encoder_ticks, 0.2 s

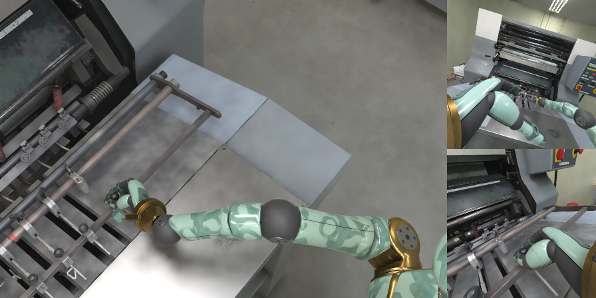R joints 120 6 -7 61 110 36 -11, 596 -365 1052, 78 -11 -62, -24 -96 -12, 0, tips 14 37 103, 14 47 103, 5 38 53. L joints 125 50 105 81 136 66 -128, 381 77 1346, -25 -85 -46, -95 30 -5, 81, tips 13 10 103, 18 -89 104, 3 -89 105. Torso joints 726. Camera 429 125 2176, -6 -46 -88, -100 10 2
3412,2122,1970,2744,3297,2463,1918,0,14,37,103,14,47,103,5,38,53,3468,2617,3243,2972,3590,2801,587,81,13,10,103,18,-89,104,3,-89,105,726

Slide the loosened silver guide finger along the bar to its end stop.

3414,2120,1968,2749,3296,2462,1922,0,17,60,90,18,25,92,5,38,53,3469,2618,3243,2973,3590,2801,588,81,13,10,103,18,-89,104,3,-89,105,726
